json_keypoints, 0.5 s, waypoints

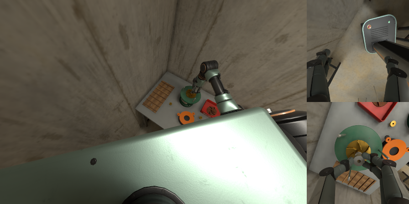R 462 -423 192, 0 1 -100, -97 23 0, 16, tips 0 -16 144, 12 17 145, -12 17 145. L 70 275 53, 0 0 -100, -27 -96 0, 126, tips 0 75 146, 12 -74 147, -12 -74 147. Base. Camera 111 -15 867, 42 -10 -90, -23 -97 0
{"right": {"points": [461.6, -423.6, 312.3, 479.5, -427.1, 192.4, 444.6, -418.8, 192.3], "thumb": [0.0, -16.3, 144.3], "index": [11.5, 16.8, 145.5], "middle": [-11.5, 16.6, 145.4]}, "left": {"points": [69.9, 274.5, 173.4, 50.3, 204.3, 53.3, 89.5, 345.0, 53.6], "thumb": [0.0, 75.0, 145.5], "index": [11.5, -73.6, 146.7], "middle": [-11.5, -73.9, 146.8]}, "base": [0.0, 0.0, 0.000]}

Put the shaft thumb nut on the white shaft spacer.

{"right": {"points": [462.8, -422.2, 307.0, 473.6, -424.1, 187.0, 453.0, -419.1, 186.9], "thumb": [0.0, 6.3, 133.9], "index": [11.5, -2.7, 137.5], "middle": [-11.5, -2.6, 137.5]}, "left": {"thumb": [0.0, 75.2, 145.4], "index": [11.5, -74.1, 146.5], "middle": [-11.5, -74.0, 146.7]}}
